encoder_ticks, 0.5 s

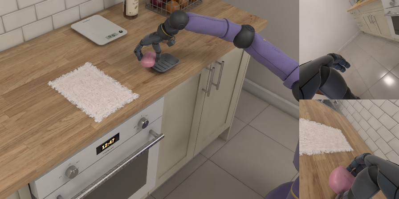R joints 19 107 10 59 80 -76 32, 462 -783 986, -1 -1 -100, 50 -87 0, 50, tips 17 6 106, 26 72 106, 7 72 106. L joints 121 6 -67 111 72 -116 95, 477 -21 972, 0 0 -100, -100 0 0, 83, tips 17 11 104, 26 -92 107, 7 -92 107. Torso joints 127. Camera 1388 41 1842, -57 -50 -65, -69 72 5
2269,3266,2163,2724,2954,1181,2409,50,17,6,106,26,72,106,7,72,106,3424,2119,1285,3307,2871,728,3133,83,17,11,104,26,-92,107,7,-92,107,127

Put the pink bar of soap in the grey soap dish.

2617,3240,1905,2896,2793,1012,2655,35,18,21,105,26,61,105,7,66,106,3423,2119,1284,3308,2870,729,3132,83,17,11,104,26,-92,107,7,-92,107,127
